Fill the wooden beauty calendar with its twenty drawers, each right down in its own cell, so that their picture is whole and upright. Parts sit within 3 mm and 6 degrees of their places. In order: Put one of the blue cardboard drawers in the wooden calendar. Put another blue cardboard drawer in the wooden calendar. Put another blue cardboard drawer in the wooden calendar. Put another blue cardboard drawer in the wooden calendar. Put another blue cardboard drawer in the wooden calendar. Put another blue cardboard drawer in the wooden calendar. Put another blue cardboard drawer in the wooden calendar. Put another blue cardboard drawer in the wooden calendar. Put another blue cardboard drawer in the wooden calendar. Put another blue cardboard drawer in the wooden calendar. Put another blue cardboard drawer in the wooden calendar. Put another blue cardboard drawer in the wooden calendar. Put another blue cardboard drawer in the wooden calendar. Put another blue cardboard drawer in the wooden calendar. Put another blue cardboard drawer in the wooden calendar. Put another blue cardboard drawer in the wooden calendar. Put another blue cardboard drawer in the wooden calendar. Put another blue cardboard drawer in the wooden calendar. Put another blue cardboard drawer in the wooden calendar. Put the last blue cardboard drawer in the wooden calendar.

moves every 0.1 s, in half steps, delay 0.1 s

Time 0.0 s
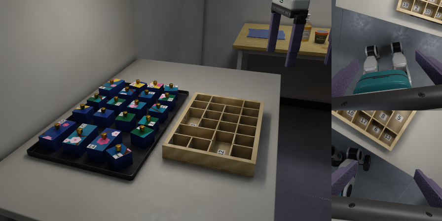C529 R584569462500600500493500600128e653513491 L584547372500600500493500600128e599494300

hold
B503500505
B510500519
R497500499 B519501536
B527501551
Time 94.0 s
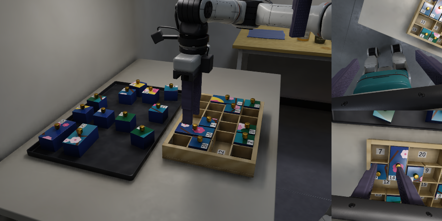C529 R510591414499600501544500590044e557537471 L559530358500600500481500598128e583477288

R400500524506524511500
R404504524507524512500
R410512523507520512500
R424520520505516509500
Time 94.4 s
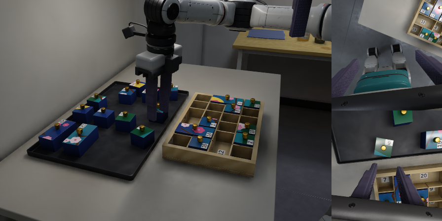C529 R490592419493600506559500581044e551538463 L559529358500600500481500598128e583476288

R453528514503510505500
R479526507
R495516503502502504500
hold
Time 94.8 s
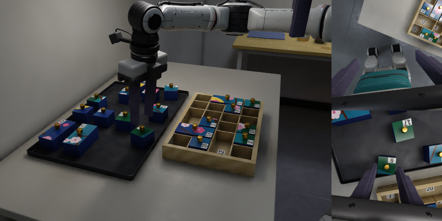C529 R483597421491599507563500578044e549539461 L559529358500600500481500598128e583476288

hold
hold
R500516500500500500488
R500534500
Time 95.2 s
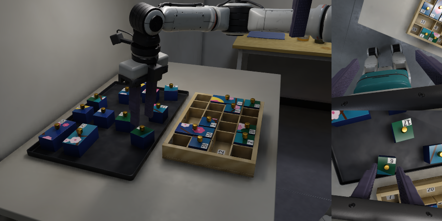C529 R484598421491599508563500578044e549540461 L559529358500600500481500598128e583476288

R498538501
R498532501
R500518500
Re501492502
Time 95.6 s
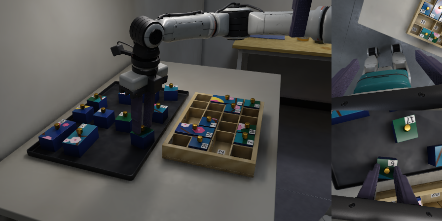C529 R483605421491599508563500578032e550543461 L559529358500600500481500598128e583476288

R500500500
R499500498501500502468
hold
R500500500
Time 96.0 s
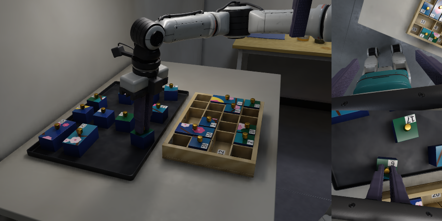C529 R483605421490599508563500578013e550541461 L559530358500600500481500598128e583476288

hold
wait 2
R500482500499500498500
R501460502497498499500
R502430499498496501500
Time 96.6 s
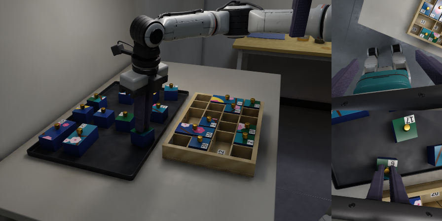C529 R483601421491599507562500578012e550540461 L559529358500600500481500598128e583476288

R505410502500492500500
R513418502502474499500
R523442506500456500500
R532468505500442500500
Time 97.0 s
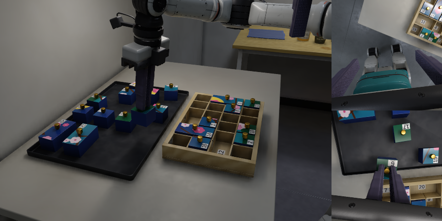C529 R486585421489599505546501589012e551535464 L559529358500600500481500598128e583476288

R538488507500436500500
R541498505499434498500
R543500504499432498500
R548500504500432500500e534494534
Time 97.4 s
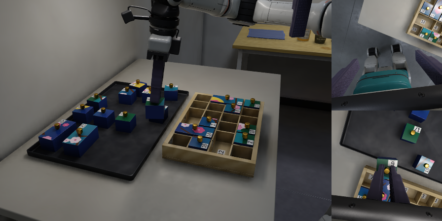C529 R495583423488599499498501600012e558535471 L559529358500600500481500598128e583476288

R549500503500432500500
R550500505500432500500
R553500506499434498500
R557500508499434498500
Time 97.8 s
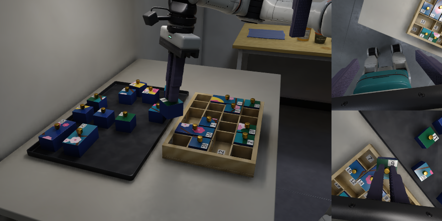C529 R506583424489599493450501586012e566534479 L559529358500600500481500598128e583476288

R558500510500432500500
R558500512500432500500
R560500511502432499500
R561500513502432499500
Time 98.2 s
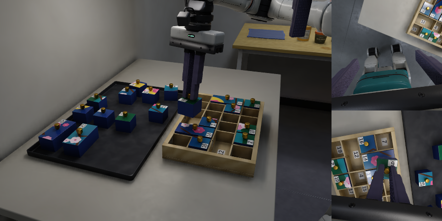C529 R519583426494599489414500550012e576534484 L559529358500600500481500598128e583476288

R563500516500432500500
R563498521499434498500
R564500522499434498500
R564500522500432500500
